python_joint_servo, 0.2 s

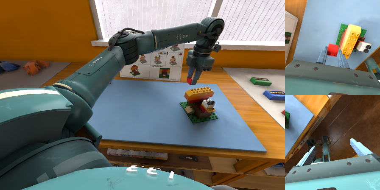R joints -9 130 33 103 -47 97 -149, 359 -319 300, 0 0 -100, 0 -100 0, 110. L joints 98 20 -87 63 -86 99 3, 575 131 136, 0 0 -100, -65 -76 0, 30. Torso joints 260. Base. Head 38 41. Camera 96 52 415, 59 46 -66, 61 -79 0
right.servo_j([-0.157, 2.264, 0.576, 1.804, -0.816, 1.701, -2.595])
right.gripper.move(0.110)
left.servo_j([1.712, 0.354, -1.517, 1.096, -1.503, 1.725, 0.044])
left.gripper.move(0.030)
torso.move(0.260)
base.move(0.000, 0.000, 0.000)
head.move(0.660, 0.720)

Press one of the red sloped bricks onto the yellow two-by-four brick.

left.servo_j([1.738, 0.244, -1.503, 1.068, -1.481, 1.746, 0.123])
left.gripper.move(0.000)
head.move(0.659, 0.719)
